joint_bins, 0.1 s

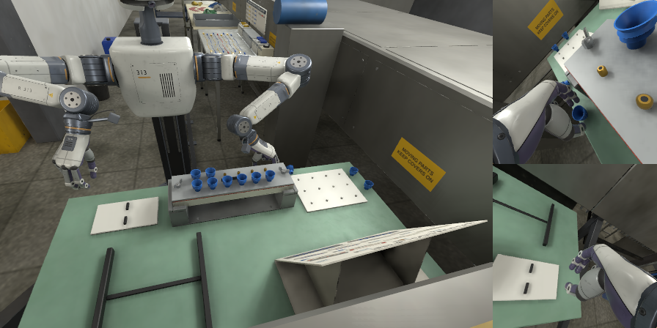R joints 114 52 -111 129 64 -85 101, 486 -207 165, -1 1 -100, 92 -38 -1, 26, tips 15 27 125, 24 67 125, 6 68 125, -10 40 66, -21 39 60. L joints 105 65 -127 129 59 -98 147, 405 369 40, 0 0 -100, -17 -98 0, 43, tips 15 -18 124, 24 -75 126, 6 -76 126, -10 -41 66, -21 -39 60. Torso joints 632. Base. Camera 1084 97 690, -73 21 -65, 24 97 5

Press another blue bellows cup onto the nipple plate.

128 128 128 128 128 128 128 70 128 128 128 128 128 128 128 128 128 128 128 128 128 128 128 127 128 128 127 128 128 129 115 128 128 128 128 128 128 128 128 128 128 128 128 128 128 128 128 128 128 128
